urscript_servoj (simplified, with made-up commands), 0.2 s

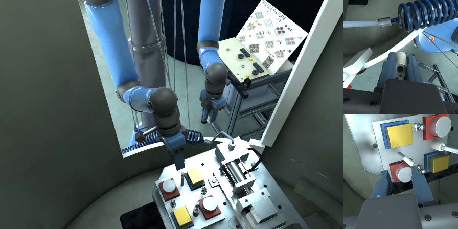R joints -6 16 117 0 -113 -84, 545 -169 508, 33 3 -94, 94 0 33, 36. L joints -27 -5 123 0 -113 -52, 365 73 395, 7 -4 -100, -98 -20 -6, 19. Torso joints 806. Base. Camera 916 -361 1252, -57 27 -78, 43 90 0
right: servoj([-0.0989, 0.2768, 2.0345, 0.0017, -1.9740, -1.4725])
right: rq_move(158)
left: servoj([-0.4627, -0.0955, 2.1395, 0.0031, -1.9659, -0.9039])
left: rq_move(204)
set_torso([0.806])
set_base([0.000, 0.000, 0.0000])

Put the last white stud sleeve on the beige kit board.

right: servoj([-0.0904, 0.4344, 1.8489, -0.0029, -1.9777, -1.4663])
left: servoj([-0.4428, -0.1116, 2.1360, 0.0041, -1.9726, -0.9146])
left: rq_move(231)
set_base([0.000, 0.000, -0.0002])
